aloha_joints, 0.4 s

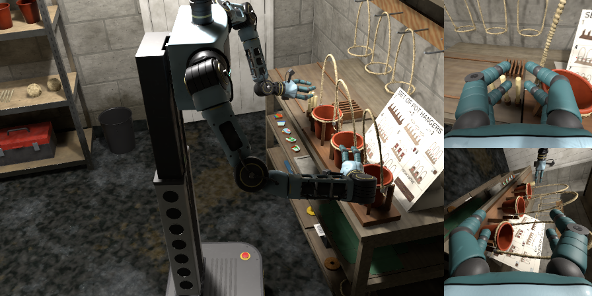R joints 21 31 -15 68 102 -88 -85, 475 -177 1012, -3 92 -38, 18 38 91, 100, tips 19 -58 131, 19 58 131, -19 58 131, -19 -58 131. L joints 51 67 -121 97 -44 -73 -121, 443 446 943, 90 34 -26, 35 -94 0, 22, tips 18 19 131, 19 -19 131, -19 -18 131, -19 19 131. Torso joints 876. Base. Camera 190 -1320 1931, -7 81 -59, 100 4 -7
[0.887, 1.178, -2.120, 1.696, -0.772, -1.277, -2.112, 0.20, 0.018, 0.019, 0.131, 0.019, -0.019, 0.131, -0.019, -0.018, 0.131, -0.019, 0.019, 0.131, 0.358, 0.544, -0.269, 1.194, 1.778, -1.541, -1.481, 0.89, 0.019, -0.058, 0.131, 0.019, 0.058, 0.131, -0.019, 0.058, 0.131, -0.019, -0.058, 0.131, 0.876, 0.000, 0.000, 0.000]

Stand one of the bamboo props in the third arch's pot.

[0.851, 1.057, -2.098, 1.492, -0.748, -1.217, -2.037, 0.11, 0.018, 0.014, 0.131, 0.019, -0.014, 0.131, -0.019, -0.014, 0.131, -0.019, 0.014, 0.131, 0.358, 0.545, -0.269, 1.195, 1.778, -1.541, -1.480, 0.90, 0.019, -0.058, 0.131, 0.019, 0.058, 0.131, -0.019, 0.058, 0.131, -0.019, -0.058, 0.131, 0.876, 0.000, 0.000, 0.000]
